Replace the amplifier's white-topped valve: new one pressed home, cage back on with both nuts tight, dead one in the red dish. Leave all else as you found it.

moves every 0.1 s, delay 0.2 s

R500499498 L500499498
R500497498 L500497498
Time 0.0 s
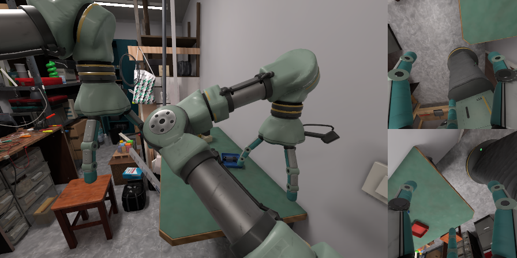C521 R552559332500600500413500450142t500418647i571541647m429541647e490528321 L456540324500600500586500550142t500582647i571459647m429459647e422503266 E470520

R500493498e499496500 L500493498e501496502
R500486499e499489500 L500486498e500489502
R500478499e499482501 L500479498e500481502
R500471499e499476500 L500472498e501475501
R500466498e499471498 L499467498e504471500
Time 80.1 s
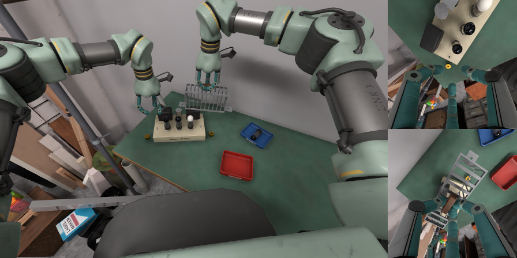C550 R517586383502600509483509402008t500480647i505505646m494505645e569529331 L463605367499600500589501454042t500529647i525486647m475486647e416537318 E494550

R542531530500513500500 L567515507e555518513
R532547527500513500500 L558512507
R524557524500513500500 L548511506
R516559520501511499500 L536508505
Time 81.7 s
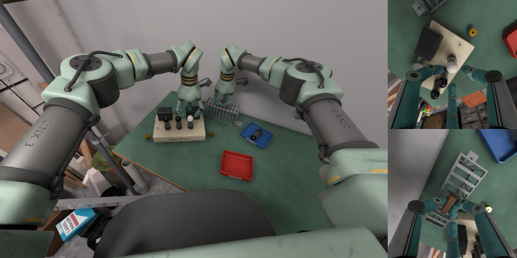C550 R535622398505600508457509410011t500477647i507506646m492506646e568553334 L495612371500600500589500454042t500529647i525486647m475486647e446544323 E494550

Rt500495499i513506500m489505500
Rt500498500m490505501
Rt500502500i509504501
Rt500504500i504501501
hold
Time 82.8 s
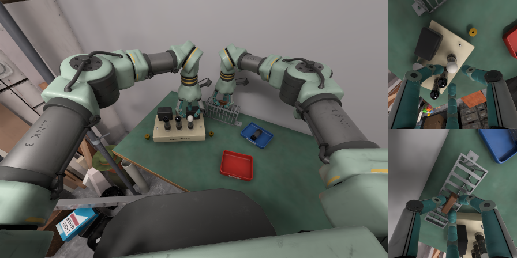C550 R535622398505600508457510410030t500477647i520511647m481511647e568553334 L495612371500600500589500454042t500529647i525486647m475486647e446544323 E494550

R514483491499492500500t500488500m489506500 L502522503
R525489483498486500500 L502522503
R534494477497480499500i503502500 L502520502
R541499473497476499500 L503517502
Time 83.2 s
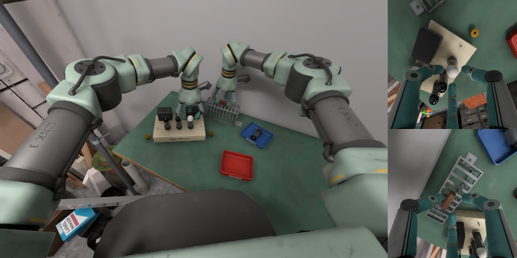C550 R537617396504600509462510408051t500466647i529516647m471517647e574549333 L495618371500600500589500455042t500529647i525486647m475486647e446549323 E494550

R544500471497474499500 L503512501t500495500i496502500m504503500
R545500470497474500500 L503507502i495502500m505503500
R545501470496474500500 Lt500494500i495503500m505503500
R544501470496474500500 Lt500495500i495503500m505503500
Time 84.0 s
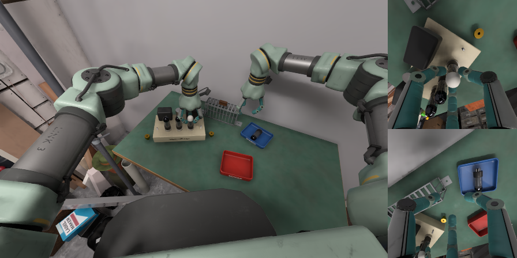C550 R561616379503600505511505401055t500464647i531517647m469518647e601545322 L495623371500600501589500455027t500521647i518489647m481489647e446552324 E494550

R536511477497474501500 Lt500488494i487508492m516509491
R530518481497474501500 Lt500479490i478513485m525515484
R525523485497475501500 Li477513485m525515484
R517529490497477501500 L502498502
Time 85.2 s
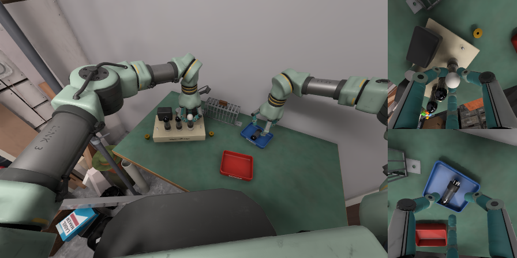C550 R579632366501600499571499430055t500464647i531518647m469518647e615551311 L495620371500600501589500455021t500519646i515491646m483490647e446549323 E494550

L503489501
hold
hold
hold
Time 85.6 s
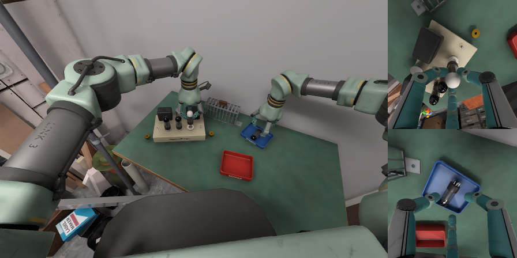C550 R579633366500600499572499430055t500464647i531518647m469518647e615551311 L495616371500600501589500455022t500519646i515491646m483490647e446546323 E494550

hold
R503509501500500501500 L507501497499500498500t500483491i479511487m522515486
R503517501 L513503491498499495500t500485493i482510490m519513489
R504524501501501501500 L523506482496498489500t500486494i484509491m518512490
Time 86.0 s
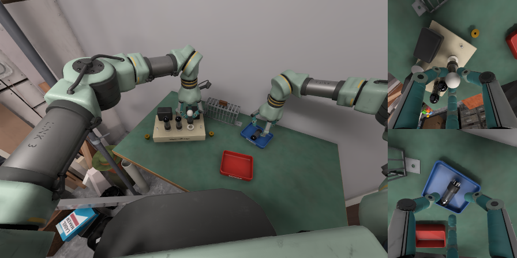C550 R579633366500600499572499430055t500464647i531518647m469518647e615551311 L495615371500600501589500455022t500519646i515491646m483490647e446546323 E494550

R503526502 L531508474494497483500t500487494i486508492m516511491
R504525501 L537510467493496479500t500488495i487507493m515510492
R503522502 L540511464492495477500t500489495
R503518501 L541512463492495477500m514510492
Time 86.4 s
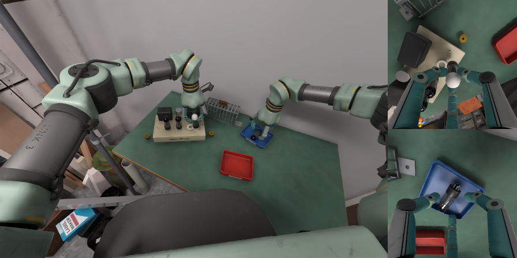C550 R579640366500600500571500430055t500464647i531518647m469518647e615555311 L503617364516599496589484458022t500519647i516491646m483490647e440551323 E494550

R502514501t500504500i496498500m504498500 L542512463491495476500i488506494m514509493
R502509501t500505500i495497500 L542512462491495476500
Rt500505500m504498500 L542512463491495476500i489506494m513509493
Rt500505500i495497500m504498500 L542512462490496477500t500490496e491554486
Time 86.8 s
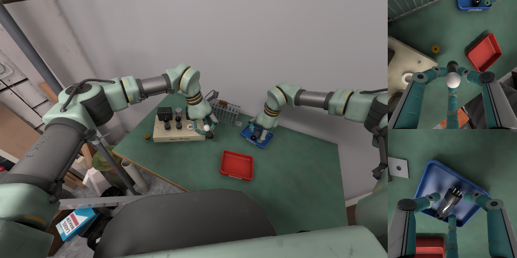C550 R579645366500600500571500429049t500467647i528516647m471516647e614558312 L516621351541591489584458465023t500519647i516491646m483490647e433564322 E494550

R503502501t500505500i495497500m504498500 L542512463490496477500
Rt500505500i495497500m504498500 L541512463490496477500
Rt500501500i495497500m504497500 L540512464490496478500
Rt500499500i500500499m504497500 L536510468491497480500
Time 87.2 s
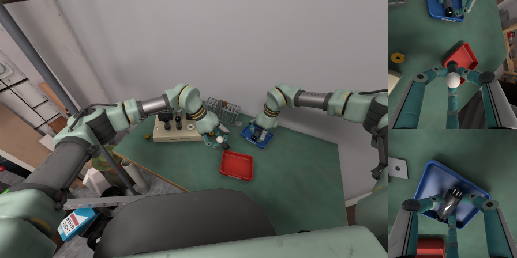C550 R579645366500600500571500430039t500472647i523513647m475515647e614558312 L529625339563576483571435474023t500520647i516491646m483490647e431581317 E494550

Rm504497500 L531509473492498484500
Rm505497500 L524507480494498487500
Rm505497500 L519505485495499491500
Rm505497499 L514503490497499493500
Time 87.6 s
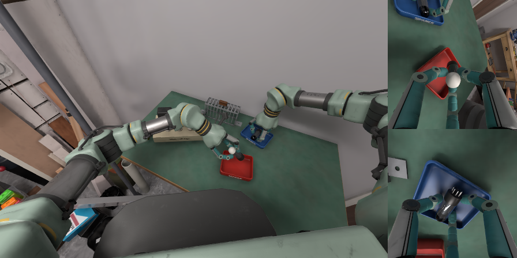C550 R579645366500600500571500430037t500470647i523513646m479512647e614558312 L539627329577561479558420482023t500520647i516491646m483490647e433595311 E494550

Rm506496499 L510502494
L507502497499500497500
Rt500505498i497498499m504497498
Rt500510497i491494497m509494495
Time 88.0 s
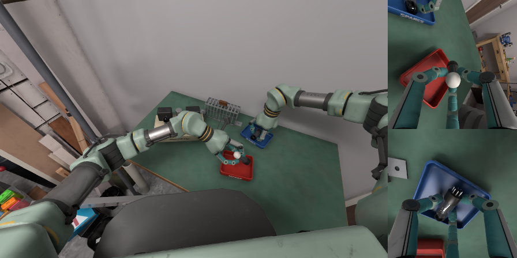C550 R579645366500600500571500429035t500470647i523513646m483511647e614558312 L542628326580555478553417485023t500520647i516491646m483490647e433599309 E494550

R502500501t500515494i485491493m514490491
R502496501i486492494m515489491
R502491501t500515495i491493496
R502484502t500515495i497493498m506489496
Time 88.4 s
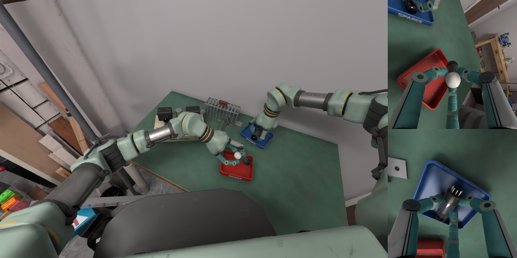C550 R579645366500600500571500429025t500472646i515511643m489511645e614558312 L543628326581554477552416485023t500520647i516491646m483490647e434599308 E494550

R502479502t500514495i496494497m506490495
R503477502 Li490506495
R503479501
R503484501
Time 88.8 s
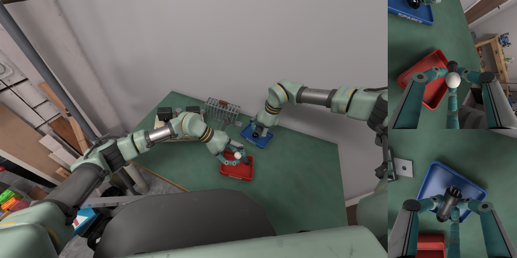C550 R579640366500600500571500430020t500473646i511509642m494511643e615556311 L543628326581554477552416485023t500520647i516491646m483490647e434599308 E494550

R502489501
R502493501
hold
Ri496495498m504489496
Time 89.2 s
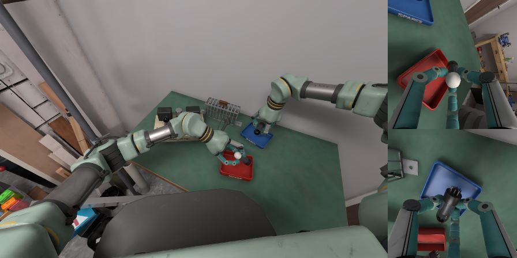C550 R579635366500600501571501430020t500473646i511509642m494511643e616553311 L543628326581554477552416485023t500520647i516491646m483490647e434599308 E494550

hold
R503501501
hold
hold
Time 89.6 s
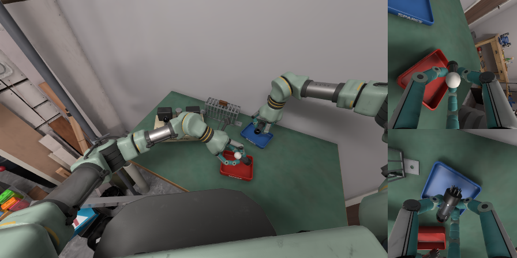C550 R579634366500600500571500430020t500473646i511509642m494511643e616552310 L543628326581554477552416485023t500520647i516491646m483490647e434599308 E494550

L502506501500499501500
L502513501
L502519501499499501500
L502521501
L502521501
Rm504488495 L502520501
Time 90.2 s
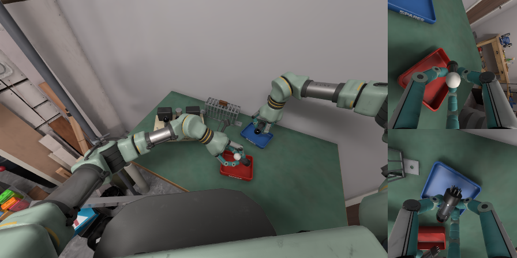C550 R579634366500600500571500429020t500473646i511509643m494511643e616552310 L543631326581555478553416486023t500520647i516491646m483490647e434601307 E494550

L502517501
L503513501t500492497i492505497m510507495
Lt500497499i497502499m503502499
Lt500501500i501500500m499500500
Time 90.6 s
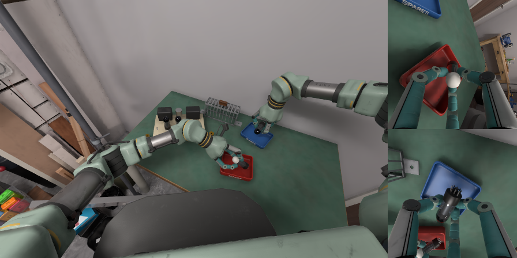C550 R579634366500600500571500429020t500472646i511509643m494510643e616552310 L543638326581555478553416486023t500520647i516491646m483490647e435604306 E494550

Lt500502500i502499500m498499500
L502501501t500503500i503498500m497499500
Lt500504500i503498500m497498500
Lt500508500i507496500m493496500
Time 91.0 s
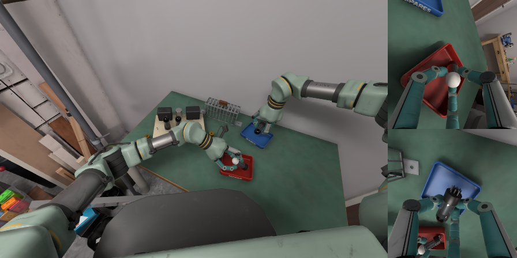C550 R579634366500600500571500429020t500472646i511509643m494510643e616552310 L543639326581555478553416486027t500522647i517490647m481489648e435604305 E494550

Lm494496499
Li505497500m496498499
hold
hold
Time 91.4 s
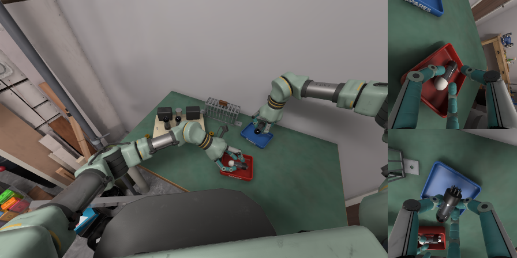C550 R579634366500600500571500429020t500472646i511509643m494510643e616552310 L543639326581555478553416486040t500529647i523487647m475486647e435604305 E494550

Ri496496497m503487495
hold
hold
hold
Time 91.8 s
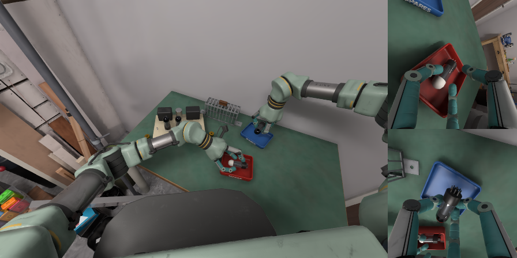C550 R579634366500600500571500429020t500472646i510509642m494510643e616552310 L543639326581555478553416486044t500530647i526485647m474485647e435604305 E494550

hold
Ri498495498m505488495
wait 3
R501501501 L502499501
R496499500499502502500 L500493502
R489496500499503504500 L498484502t500499500m501500500
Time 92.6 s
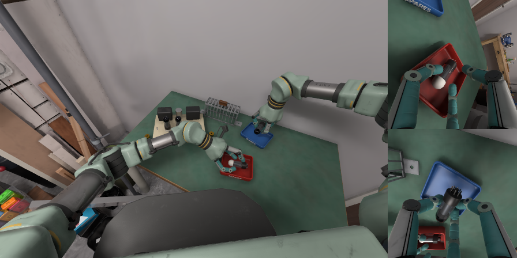C550 R579634366500600500571500429019t500472646i510509642m493510643e616552310 L543639326581555478553416486044t500530647i526485647m474485647e435604305 E494550

R475490499498507508500 L493474504500499501500
R462485498498510512500 L487466505501499501500
R450481496497513515500 L476463508503498502500
R444479495496515517500 L465462510505497502500
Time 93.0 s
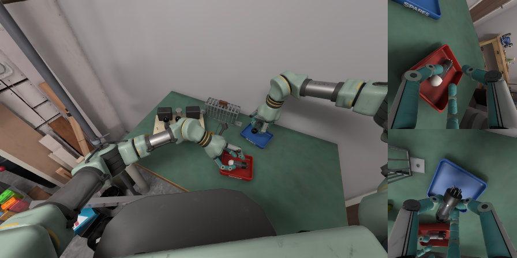C550 R574632365495600499568503426019t500472646i510509642m493510643e615552311 L541634326581555478553416486043t500529647i526485647m474485647e433603306 E494550

R441478495495515518500 L454462513507495503500
R440477495494515519500 L447462516508494504500e447475497
R439477495493515519500 L442464518508493504500
R439477495492515519500 L439468521509493504500
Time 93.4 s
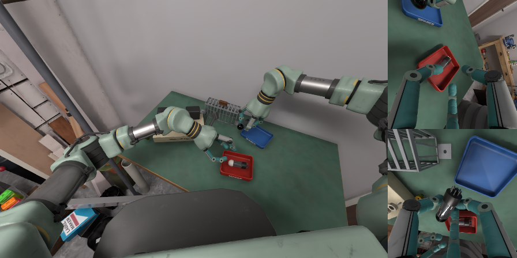C550 R555626364477597498554511416019t500472646i510509642m493510643e613553312 L529622330580558485556418484043t500529647i526485647m475485647e422595308 E494550

R439477495492515518500 L438475524509493504500
R440477495491514518500 L438481528509493504500
R440477495490514518500 L441484531509493504500
R440477495490513518500 L445484534509494504500
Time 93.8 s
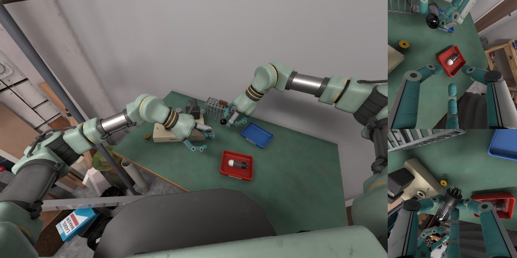C550 R534618362458591496537513408019t500472646i510509642m493510643e610556315 L509613336578562497560423480043t500529647i526485647m475485647e405587305 E494550

R443478495490513517500t500515494i499495498m504487495 L455477534509494503500
R447480496490511516500 L466470533508494503500
R456483497491510514500 L478465529507494503500
R465486498492507511500 L487464525506495502500
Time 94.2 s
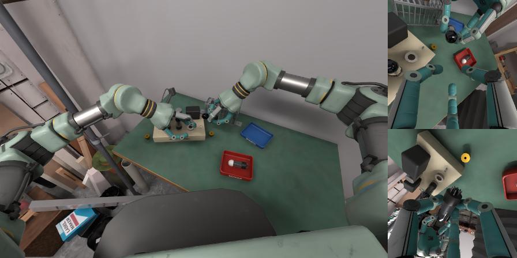C550 R515611360441581494521508403020t500472646i510509642m493510643e605560319 L492607347576564509564427477043t500529647i526485647m475485647e393581301 E494550

R474489498494506508500 L493469520505496502500
R482493499496504506500 L496475515
R488495500497503505500 L499482511503498501500
R493496500 L500488508
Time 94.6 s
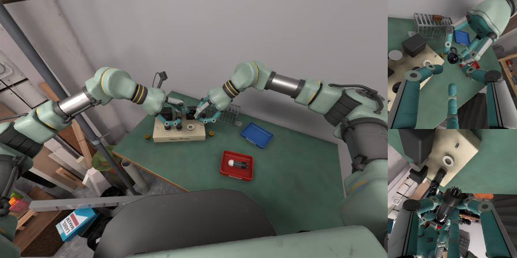C550 R502606358432573492513502401020t500472646i510509642m493510643e600563321 L486596354574565517567430476043t500529647i526485647m475485647e391573301 E494550

L501493505
R499499501
hold
hold
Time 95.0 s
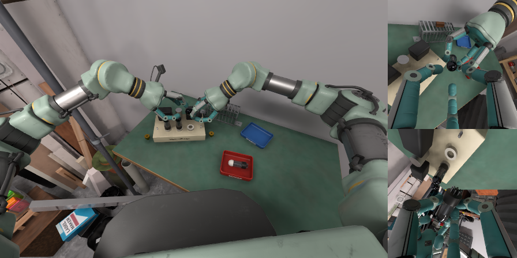C550 R499605358430571492511500401020t500472646i510509642m493510643e598565322 L485593357573565520568431475043t500529647i526485647m475485647e390570302 E494550

hold
L505502503502502501500
Ri499495499 L508505505504505502500
L512509507505508502500
L515512508506509502500
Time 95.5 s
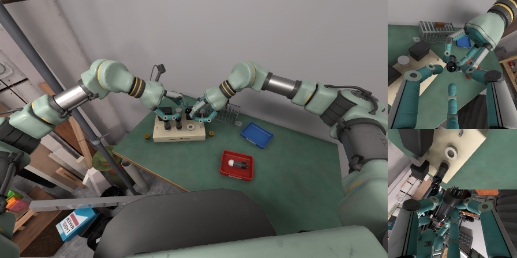C550 R499605358430571492511500401020t500472646i510509642m493510643e598565322 L486593357573565520568431474043t500529647i526485647m475485647e390570302 E494550

L517514507505507502500
L518514507
L517513505
L515511505500501500500
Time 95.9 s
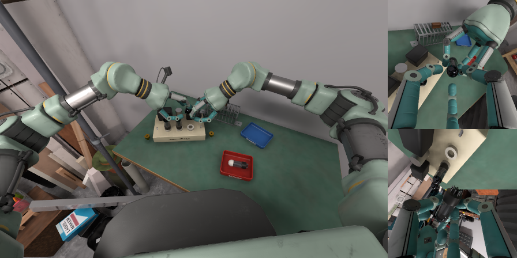C550 R499605358430571492511500401020t500472646i511509642m493510643e598565322 L490597359574565517566435464043t500529647i526485647m475485647e395572305 E494550

L513509504
L511507503
hold
hold
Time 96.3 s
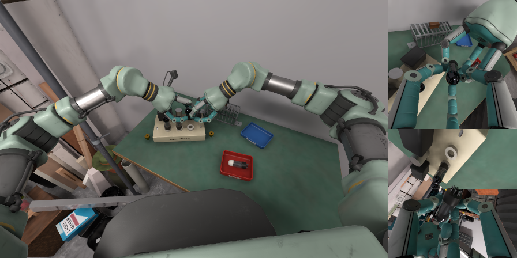C550 R499605358430571492511500401020t500472646i511509642m493510643e598565322 L494600360574565517566435463043t500529647i526485647m475485647e398574307 E494550

Lt500500499
Lt500495500i496502500m503502500
L503501501t500495500i495503500m504502500
Lt500495500m504502500
Lt500495500i495503500m504502500
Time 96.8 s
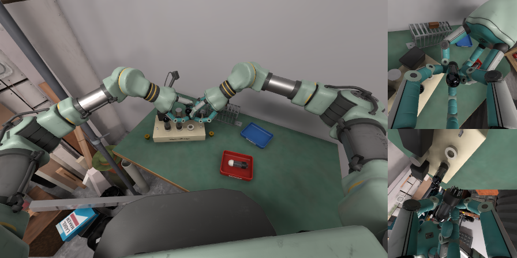C550 R499605358430571492511500401020t500472646i511509642m494510643e598565322 L494600360574565517566435463039t500526647i524486647m476486647e398574307 E494550

Lt500495500i495503500m504503500
Lt500495500i495503500m504503500
Lt500499500i495503500m504503500
Li495503500m500500499
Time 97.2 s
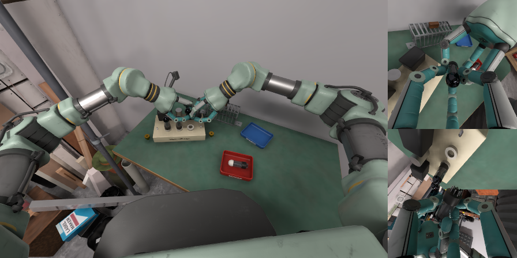C550 R499605358430571492511500401020t500472646i511509642m493510643e598565322 L494601360574565517566435463028t500521647i519489647m480488647e399574307 E494550

Lt500489495i488507493m512507494
Lt500479489i477513484m524514485
Lt500478489i476514483m526515484
Lt500481490i478513485m523514486
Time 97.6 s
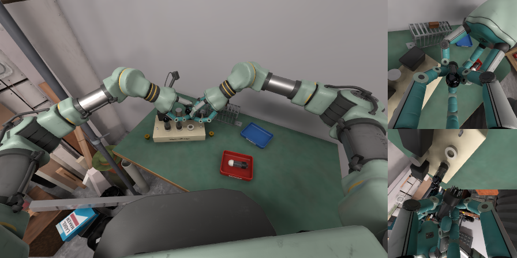C550 R499605358430571492511500401020t500472646i511509642m493510643e598565322 L494601360574565517566435463023t500519647i515491647m482490646e398574307 E494550

Li479513486
Lt500481491
hold
Ri500495499m504487496
hold
Rt500508497i500498500m503495498
Rt500501500i499500500m500500499
Rt500499500i501501500m498500500
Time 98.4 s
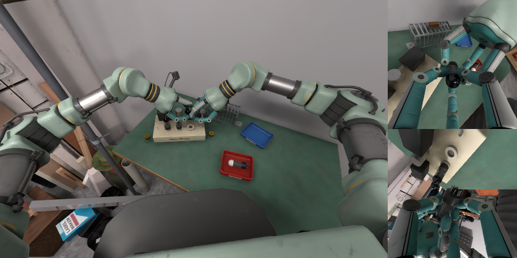C550 R499605358430571492511500401020t500472646i511509642m494510643e598565322 L494601360574565517566435463022t500518646i515491646m482490646e399574307 E494550

Rt500497500i502501500m497501500
Rt500496500i504501500m496501500
Rt500494500i511504502m487504502
Rt500496500i512505503m481506503
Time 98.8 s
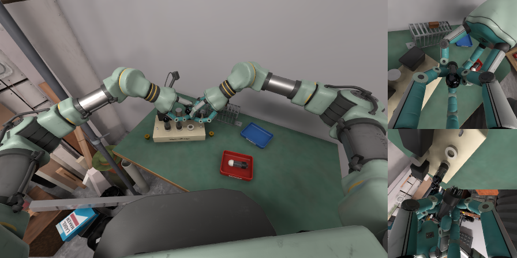C550 R499605358430571492511500401025t500469647i512511643m492512643e598565322 L494601360574565517566435463022t500518646i515491646m482490646e399574307 E494550

Rt500500499i511504503m484504503
Rt500503500m491501502
Ri504501501
R506497502m498499500
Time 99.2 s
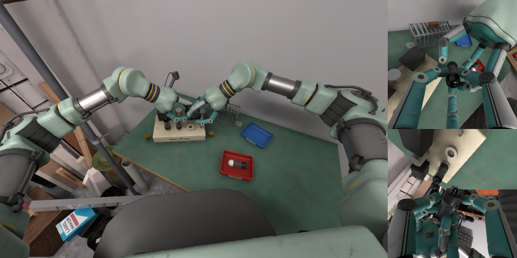C550 R499605358430571492511500401046t500466646i524515646m475517646e598565322 L494601360574565517566435463022t500518646i515491646m482490646e399574307 E494550

R511492502
R519485503i501501500
R526478504m499500500
R532478505m499500500
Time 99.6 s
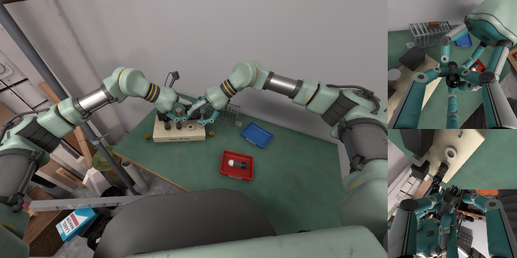C550 R500604358430571492511500401047t500468647i526516646m473516646e599564322 L494601360574565517566435463022t500518646i515491646m482490646e399574307 E494550

R537483507499501500500
R537494511498502496500t500505500i497497500m504497500 L503501502500500503500
R533502519497505491500m504498500 L503502505500501507500
R528508526496508485500t500505500i497498500m504498500 L504504507499502513500
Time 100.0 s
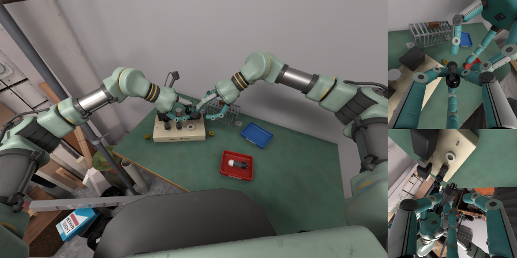C550 R511597360430571493510499400046t500469647i527516646m473516646e605560318 L494601360574566517566435463022t500518646i515491646m482490646e399574307 E494550

R524511531496510482500t500505500i496498500m504498500 L504505510498503518500
R521513534496512480500m504498500 L504507512498503522500i478512486m522515486
R519513535497512479500i496498500 L504507513498503524500
R519514535497513478500t500504499i496498499m504498499 L504508513497503525500
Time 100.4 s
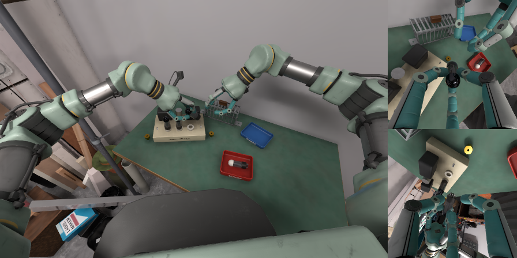C550 R519601368443582496500494400034t500476647i522513646m478513646e602555321 L495603362562577514575446462022t500518646i515491646m482490646e404567312 E494550

R519514535498514478500t500501500i498499500m501499500 L505508513497504525500
R519514535499514479500 L505508513497504525500
R519514535500514479500 L505509513497504524500
R519514535501515479500t500499500 L505510513496504524500
